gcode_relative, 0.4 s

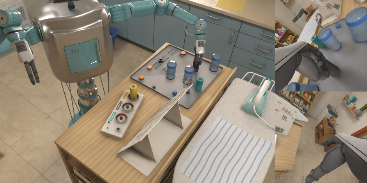R 442 -273 443, 0 0 -100, 100 0 0, 96, tips 15 -12 123, 21 106 124, 4 106 125. L 333 668 94, 0 0 -100, -92 39 0, 34, tips 15 -22 124, 24 -71 125, 6 -71 125. Base. Camera 1342 -221 1142, -63 29 -72, 43 90 0

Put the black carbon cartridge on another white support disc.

T2 G91 G1 X6.3 Y-24.9 Z72.2 A-0.1 B0.1 C-5.4 S19.7
